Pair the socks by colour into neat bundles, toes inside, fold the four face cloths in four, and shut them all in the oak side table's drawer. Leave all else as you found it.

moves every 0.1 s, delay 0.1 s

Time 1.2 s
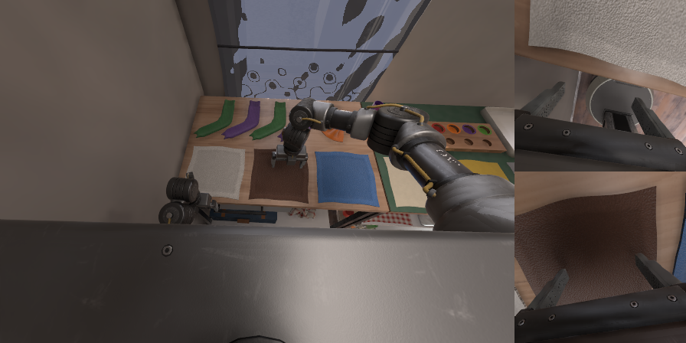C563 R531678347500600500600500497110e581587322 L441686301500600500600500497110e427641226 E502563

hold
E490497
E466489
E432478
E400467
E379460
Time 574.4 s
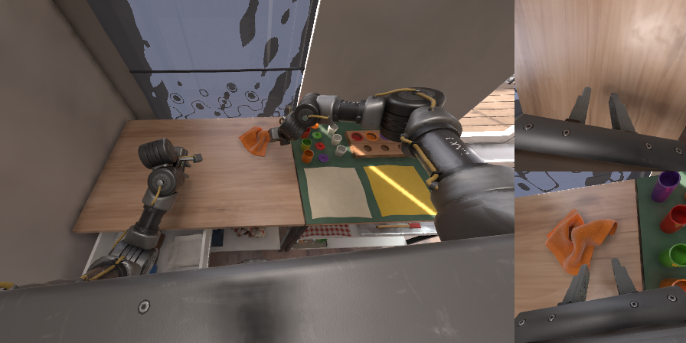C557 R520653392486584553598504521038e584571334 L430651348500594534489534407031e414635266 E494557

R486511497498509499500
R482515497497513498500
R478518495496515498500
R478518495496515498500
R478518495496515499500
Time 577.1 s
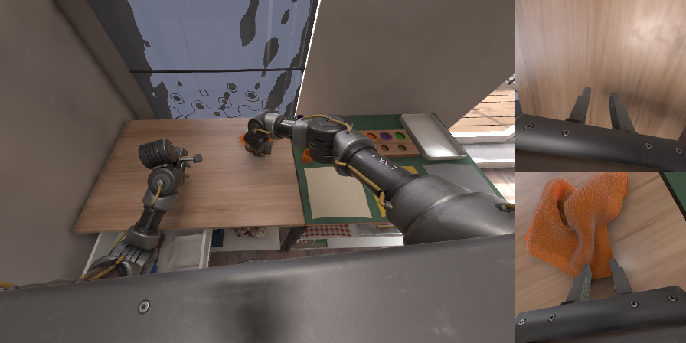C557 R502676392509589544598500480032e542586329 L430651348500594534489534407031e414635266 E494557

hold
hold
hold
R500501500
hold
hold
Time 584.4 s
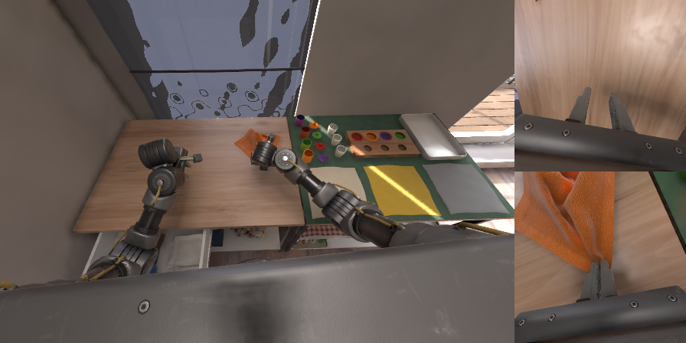C557 R508674371505589545599500489004e562629295 L430651348500594534489534407031e414635266 E494557

R506500477
R506500477499498500500
R506500477499497500500
R507500477500497500500
R507500476500497500500
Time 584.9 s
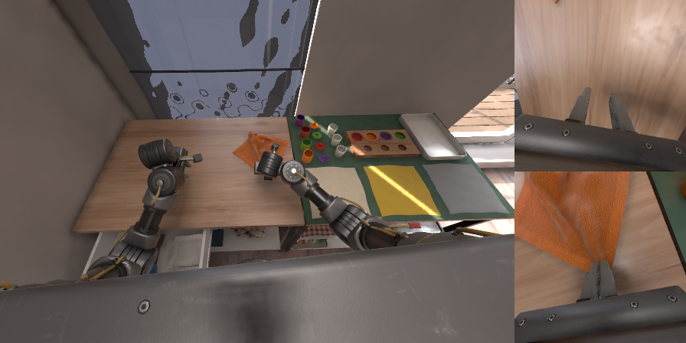C557 R511673359503589545600500493004e568634286 L430651348500594534489534407031e414635266 E494557

R506500476500497500500
R507501475
R506501474500498500500
R506500475500497500500
R507500474500497499500
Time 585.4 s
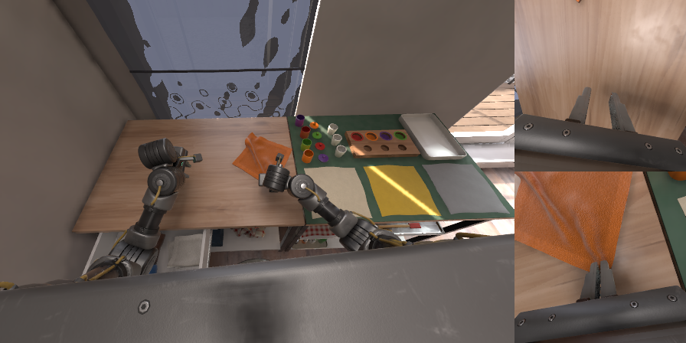C557 R514673346501589545600500498004e575637277 L430651348500594534489534407031e414635266 E494557

R507500475500497499500
R506500479
R505501483499498500500
R504501488
R502500492500499500500
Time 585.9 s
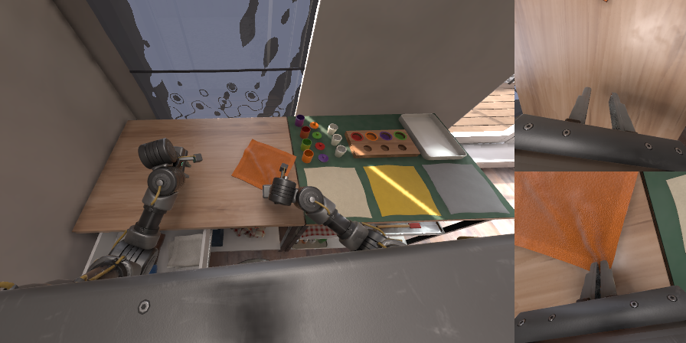C557 R517674336500589545600499502004e580638270 L430651348500594534489534407031e414635266 E494557

hold
hold
hold
R500502498
R500504497500500501500
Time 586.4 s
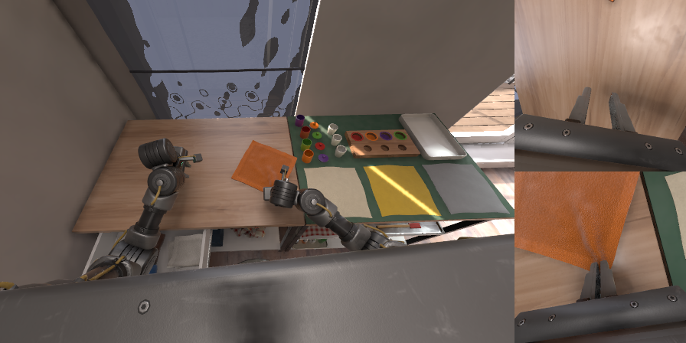C557 R517674335500589545600499502004e581638270 L430651348500594534489534407031e414635266 E494557

R500505498
R501505498
hold
R500501499
hold
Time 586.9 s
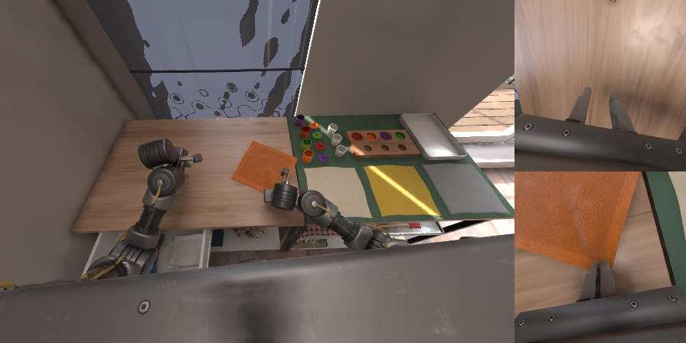C557 R517676334499589545600500502004e583637271 L430651348500594534489534407031e414635266 E494557

hold
hold
R500500500500500500515
hold
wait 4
R500500500500500500508
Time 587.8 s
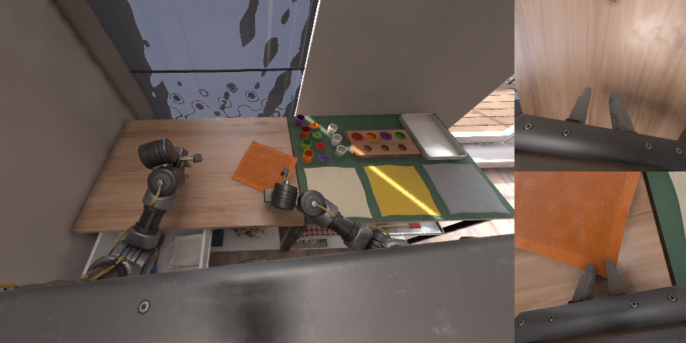C557 R517676334499589545600500502019e583637271 L430651348500594534489534407031e414635266 E494557

hold
hold
hold
R500500500500500500507
hold
hold
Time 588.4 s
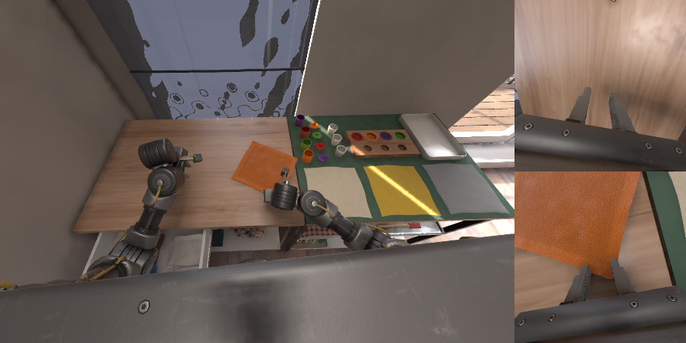C557 R517676334499589545600500502034e583637271 L430651348500594534489534407031e414635266 E494557

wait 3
R500497500 L500497500
R500491500e498492499 L500491500e500491500
R500483500e498483499 L500482500e500482500
R500475500e498477499 L500476500e499476500
R500473499e497478497 L500473499e498476501
R500475499e498479497 L500474500e499477501
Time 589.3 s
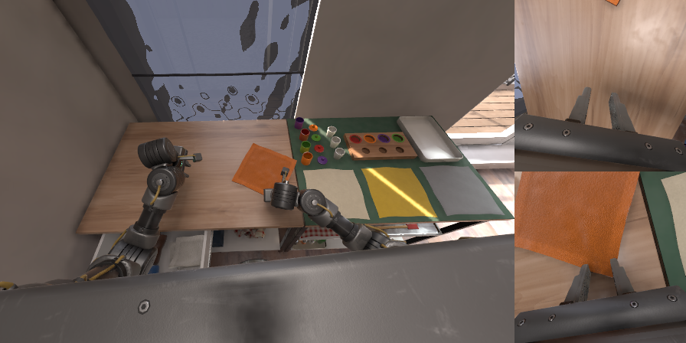C557 R517675334499589545600500502034e581637270 L430650348500594534489534407031e413634267 E494557

R500479500e501477501 L500479500e501478499
R500487500e505479504 L500488500e503483497
hold
hold
hold
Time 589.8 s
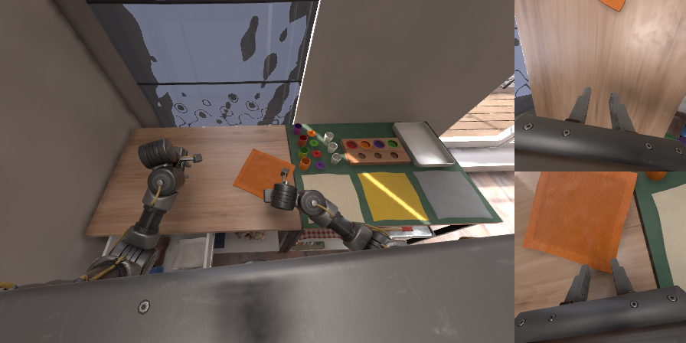C557 R517676334499589545600500502034e583638271 L430651348500594534489534407031e414636266 E494557

hold
hold
R500500500 B500500499
B500500489
B500500471
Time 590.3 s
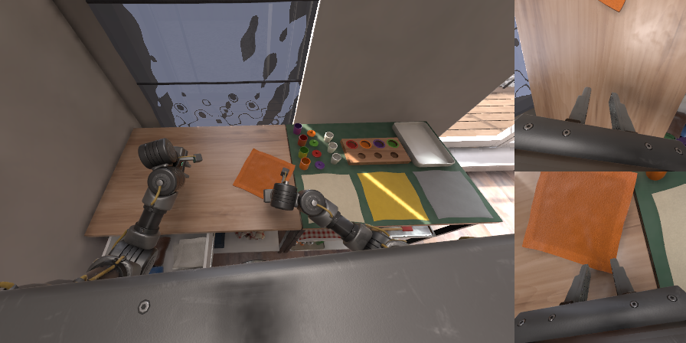C557 R517676334499589545600500502034e583638271 L430651348500594534489534407031e414635266 E494557

R501500500 L501500501 B500500453
R502500500 L503500501 B500500444
B500500445
B500500456
B500500474
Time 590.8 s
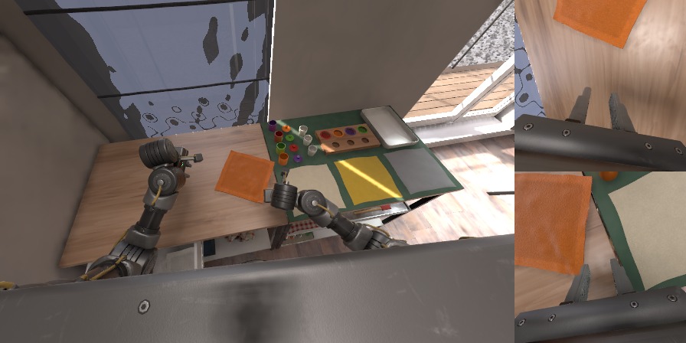C557 R517676334499589545600500502034e582638270 L430651349500594534489534407031e413635266 E494557

L498500499
L497500499
R499500500
hold
L501499500
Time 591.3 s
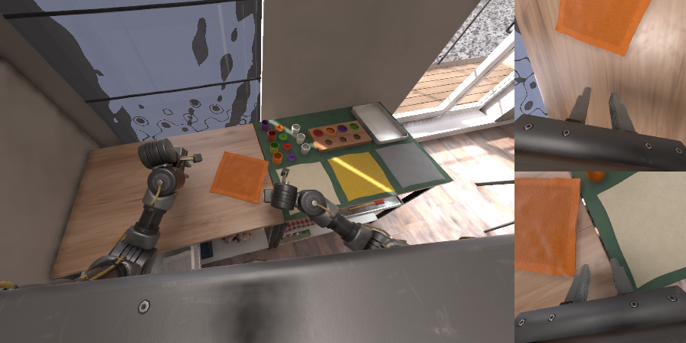C557 R517676334499589545600500502034e583638271 L430651348500594534489534407031e414635266 E494557

hold
hold
hold
R500499500500498499500 L501501501
R499498501500497498500 L502502501
R498497502500494497500 L504504502499500500500
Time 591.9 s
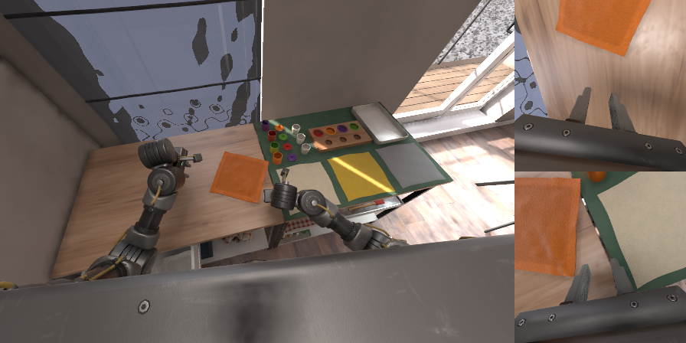C557 R517676334499589545600499503034e582638270 L430651349500594534489534407031e414635267 E494557

R497497503500492497500 L505505504499501500500
R497496503500489496500 L507506505498501500500
R496496504500488495500 L507507505
R495495505499487494500 L508507506498501500500
R495496505499487494500 L508508507
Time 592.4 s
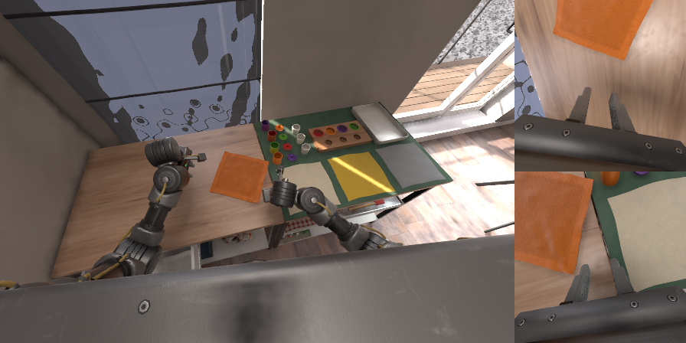C557 R516674336498589545598492520034e577639269 L433655351500595532488532406031e418635269 E494557

R494496505500487494500 L508507507499501501500
R495496507500487494500 L508507506498501501503
R495496508500487494500 L508507506
R495497507500488494500 L508507507498500500500
R494496508500488494500 L508507507
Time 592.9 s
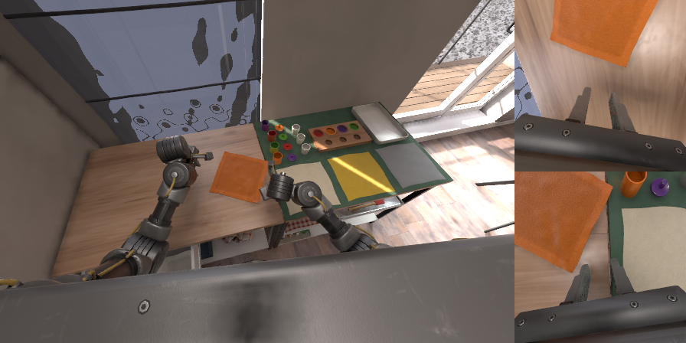C557 R513672339497590543589483542034e570640270 L437658354500596529486529405034e422635272 E494557

R494497509500487494500 L508507507498501500500
R493497509499487494500 L508507506
R494498509500487494500 L508506507499501500500
R493498509500487495500 L508506507499501500500
R494498509500487494500 L508506507498501500500
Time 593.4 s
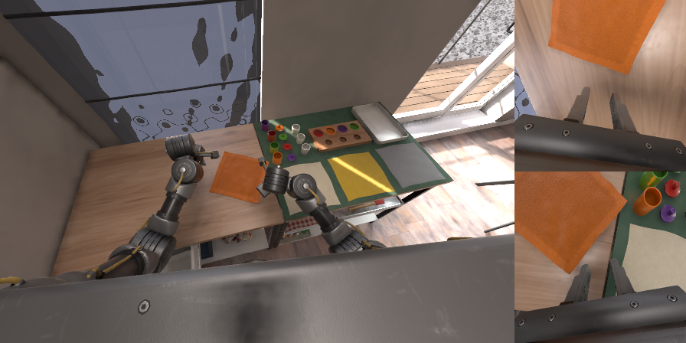C557 R510671344497591542575474561034e564639273 L442662358500597526485526405034e427634275 E494557

R493498510499487494500 L508506507498501500500
R493498510500487494500 L508506507498501500500
R493499510500487494500 L507506507498501500500
R493499510499487494500 L508505507497502500500
R494500511496489495500 L509505507497502500500
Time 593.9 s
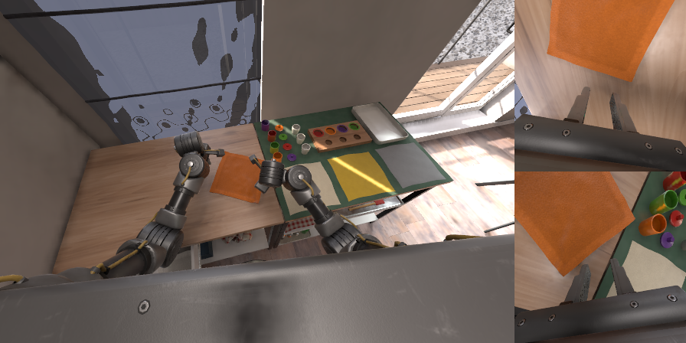C557 R506670349497591541555467577034e558638278 L446665361501597522483522404034e433632279 E494557

R493501510493490495500 L508505508498502500500
R492501510492490495500 L508506508498502500500
R491501511491490496500 L507505508498501500500
R492501512491490495500 L508505508497501500500
R492501512491491495500 L508505507497502500500
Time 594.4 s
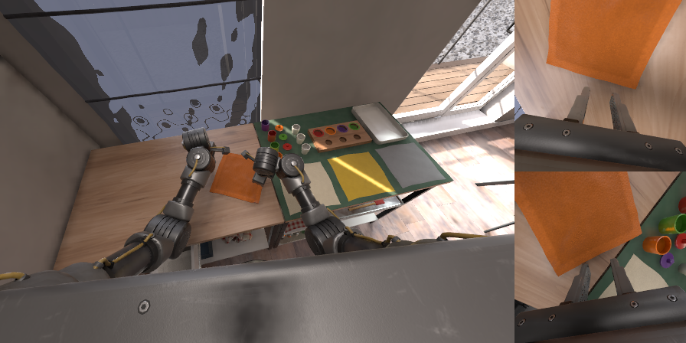C557 R503670355498596528537475589034e543633284 L450668366501598518480518404034e438629283 E494557

R493501511492492496500 L507504507498502500500
R494501510493493497500 L506503506499501500500
R495500507496494497500 L505502504499501500500
R497500505497496498500 L503501503
hold
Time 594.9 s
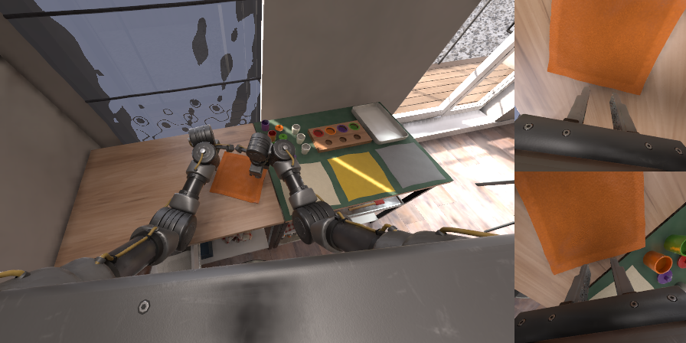C557 R499671360501599516523484596034e537627292 L453670368502599514477514404034e441626287 E494557

hold
hold
R500503501499500500500 L501503502499500501500
R501507502498500500500 L502506505497500501500
R502512503496501500500 L503512508496500500500
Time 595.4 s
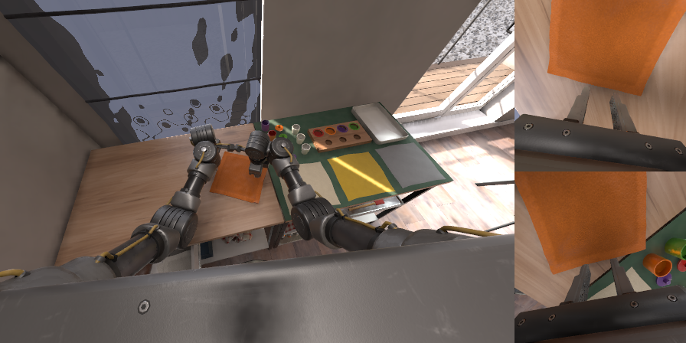C557 R499672361502599514523486596034e538626294 L453671370501599513477512403034e442625289 E494557

R502517504494501501500 L504517510495500500500
R502520504493501501500 L504521511494501501500
R501521504493500501500 L504522510493501501500
R501523502494500501500 L502523508494501501500
R501523501495500501500 L502523505496500501500
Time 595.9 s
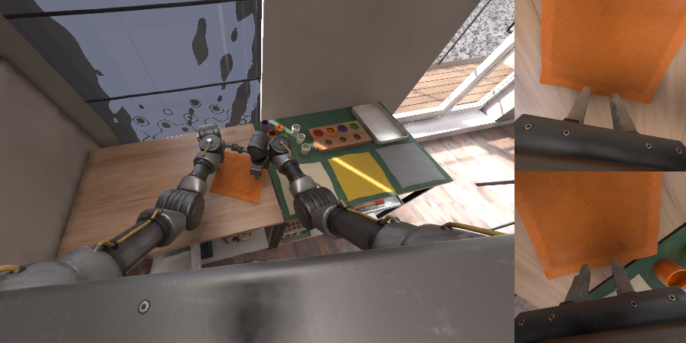C557 R500683362500600503524497597034e539622300 L455682374500600502476502403034e447615298 E494557

R501521501 L501523503498500500500
R500519501 L501522502
R500514501 L500517501500500500500
R500510500 L500511501
R500505500 L500505501
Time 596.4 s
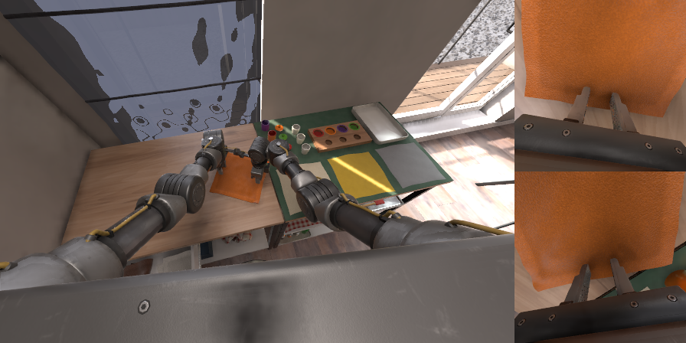C557 R500691363500600500524500597034e541620304 L456691376500600499476499403034e448607305 E494557

hold
hold
hold
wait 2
R500501499 L500501500
hold
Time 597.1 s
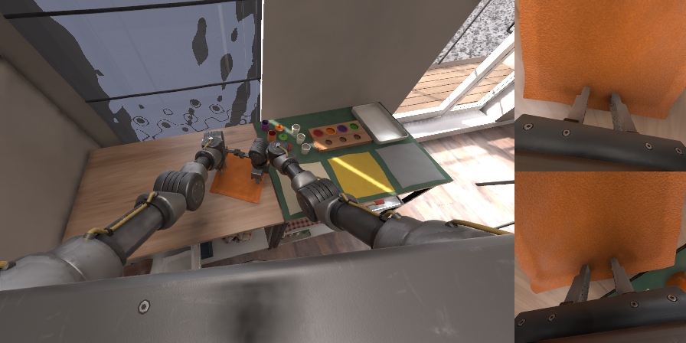C557 R500692363500600500524500597034e541620304 L456692376500600500476499403034e448607305 E494557

hold
hold
R500501500 L500501500
hold
R500501500
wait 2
R500501500 L500501500
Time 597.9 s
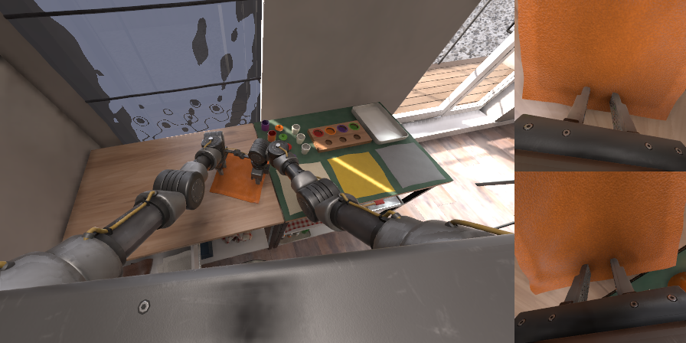C557 R500693363500600500524500597034e541620304 L456692376500600500476500403034e448606306 E494557

R500502500 L500502500
hold
hold
L500502499
L500503499
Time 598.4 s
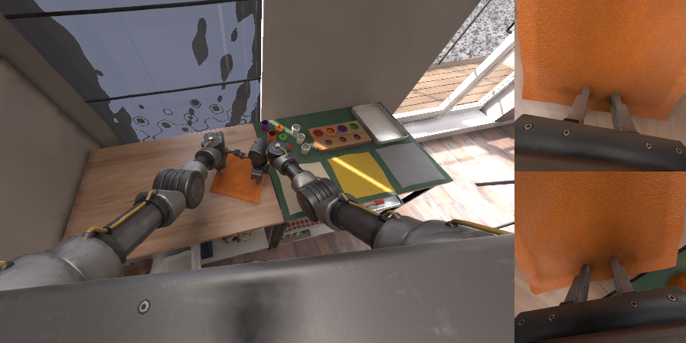C557 R500693363500600500524500597034e541620304 L456693376500600500476500403034e448606306 E494557

Le501496503
hold
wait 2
R500501500500500500496 L500502500500500500496
hold
hold
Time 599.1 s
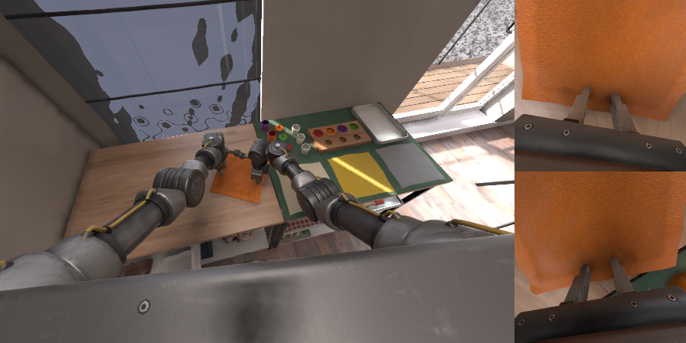C557 R500693363500600501524500597034e542620304 L456693376500600500476500403034e448605307 E494557

hold
R500502500500500500497 L500502499500500500497
hold
R500501500
hold
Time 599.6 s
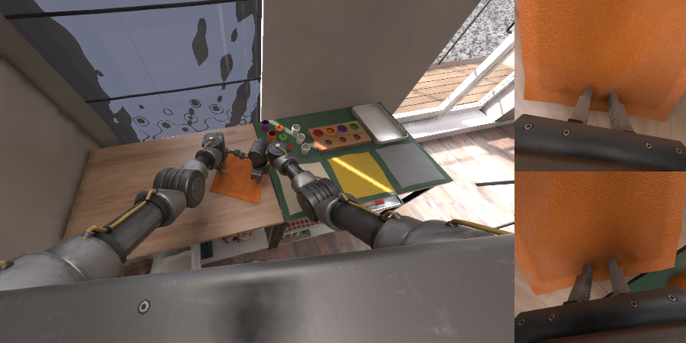C557 R500693363500600501524499597028e542620304 L456693376500600500476500403028e448605307 E494557

R500502500500501500496 L500502499499500500496
hold
hold
R500501500
R500501500499499500497 L500502499500500500497
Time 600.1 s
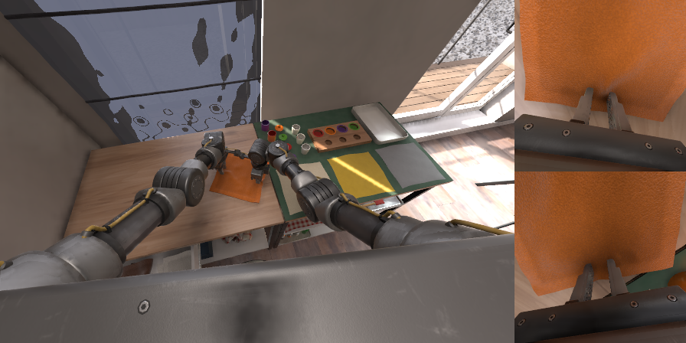C557 R500693363500600501525499597024e542620304 L456693376499600500476499403024e448605307 E494557

L500502499500500500497
R500501500500500500500
hold
R500502500500500500497 L500502499500500500495
hold
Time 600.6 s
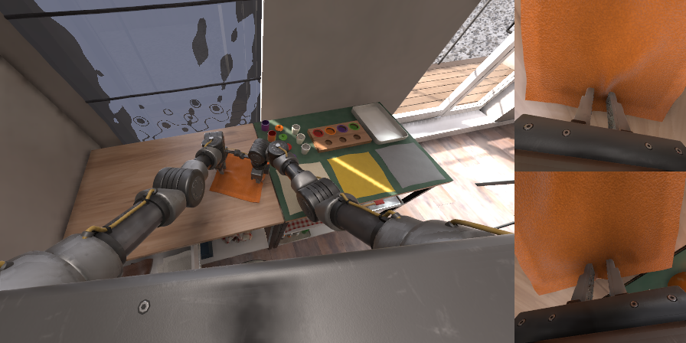C557 R500693363500600501524500597019e541620304 L456693376499600500476500403018e448605307 E494557

hold
hold
R500501500500500500491 L500503500500500500491
R500501500500500500491 L500503500500500500491
R500502500500500500495
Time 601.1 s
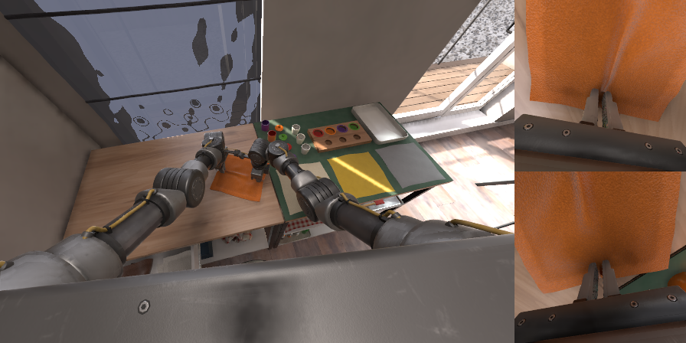C557 R500693363500600501524500597009e541620304 L456693376499600500476500403008e448605307 E494557

R500502500500500500495 L500502499
R500501500500500500495
hold
hold
hold
R500501500500500500490
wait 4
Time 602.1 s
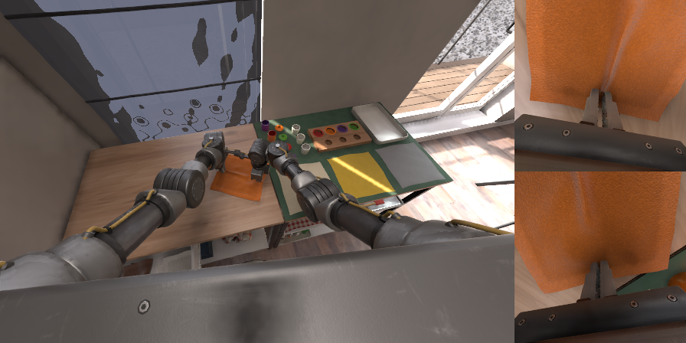C557 R500693363500600501524499597003e542620304 L456693376499600500476500403008e448606306 E494557

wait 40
Re497505494
Re495509487
Re493510485
Re493509486
Re493508488
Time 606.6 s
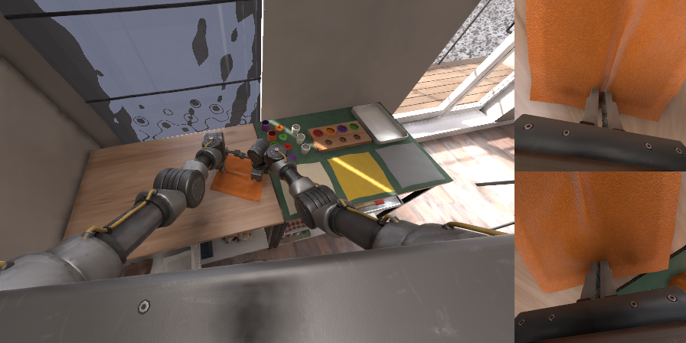C557 R500693363500600500524500597003e539624299 L456693376499600500476500403008e448606307 E494557

Re493506490
Re493504492
Re492502494
R500499500 L500500500
R500496500 L500496500500500499500
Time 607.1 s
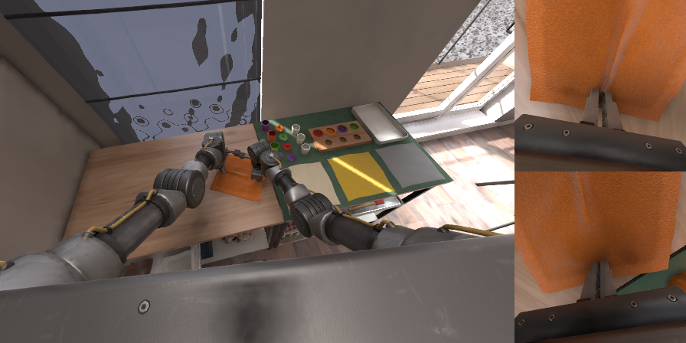C557 R500693363500600501524499597003e536625294 L456693376499600500476500403008e449606306 E494557

R500490500501500499500 L500491500501500499495
R500484500 L500485499502500499500
R500479500502500499500 L500479499502500499500
R500477499503500499500 L500475499503500499500
R500476499503500499500 L500474499503500499500
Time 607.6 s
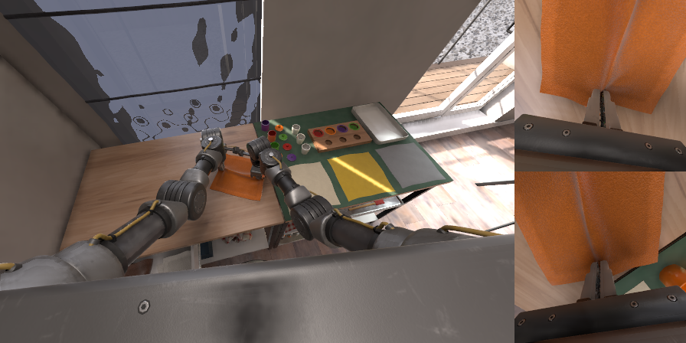C557 R500684362501600504524496597003e537627293 L456684376501600503476504403004e449614299 E494557

R501475499502500499500 L500475498503500499500
R500473499503499499500 L499473498504499499500
R500473499505498499500 L499472497505498499500
R500472498506498498500 L498472496505498498500
R499472497506498498500 L497472494505498498500
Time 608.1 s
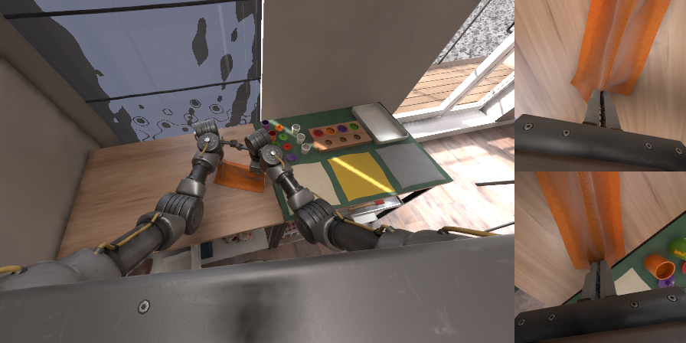C557 R500671362503599511522488597003e540629291 L455670374503599511478512403004e445620293 E494557

R498475497505497498500 L496476493506497499500
R498480498505496499500 L495482490505496499500
R497485500505493499500 L494486486504493499500
R495489500504489500500 L492489482504489499500e480512487
R494492501504486500500 L491493477504486500500
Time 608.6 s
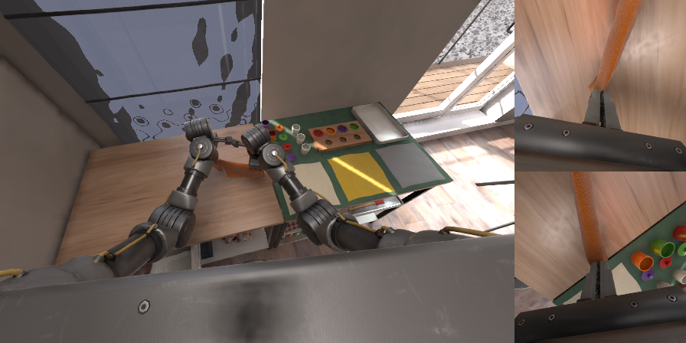C557 R499661361503598520511480597003e542629291 L452661368503598521489521403004e437627286 E494557

R493494501503486500500 L491496474503486500500
R493496501503486500500 L492498473502486500500
R492498500502486500500 L493499475501486500500
R493500500502487500500 L495501477501487500500
R494501500501488501500 L497501480501489500500
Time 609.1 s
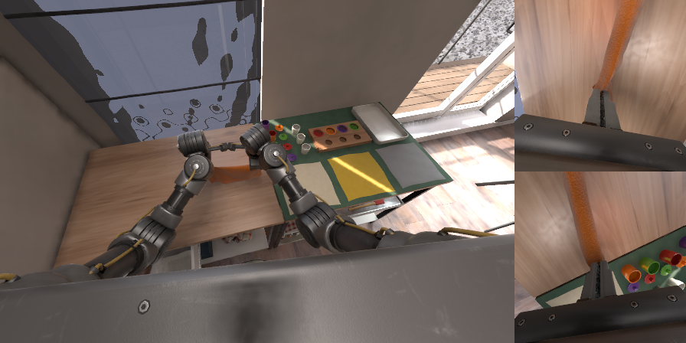C557 R495659361498597525488475596003e540630289 L448659355498597525513525404004e423631279 E494557

R496501500501491501500 L498501485500491500500
R496501500500494500500 L498501489500494500500
R498500500500497500500 L499501494500497500500
hold
hold
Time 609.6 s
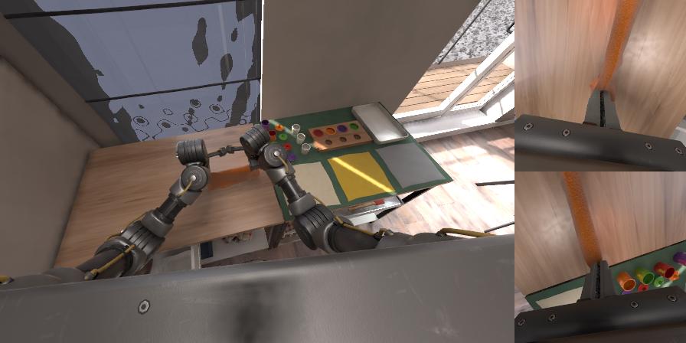C557 R494659361494597525479475594003e539630288 L448660350495597525522526406004e418631277 E494557

hold
hold
hold
hold
hold
